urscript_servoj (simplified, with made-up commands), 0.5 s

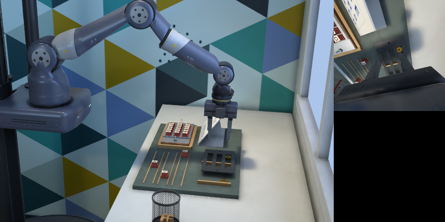R joints -3 70 50 -3 61 -86, 666 23 100, -1 -5 -100, 100 1 -1, 53. Torso joints 531. Base. Camera 736 -1555 785, -15 92 -36, 99 17 2
servoj([-0.0548, 1.2145, 0.8741, -0.0542, 1.0667, -1.4996])
rq_move(131)
set_torso([0.531])
set_base([0.000, 0.000, 0.0000])

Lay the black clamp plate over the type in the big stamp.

servoj([-0.0405, 1.3115, 0.8050, -0.0600, 1.0324, -1.5097])
set_base([0.000, 0.000, -0.0002])
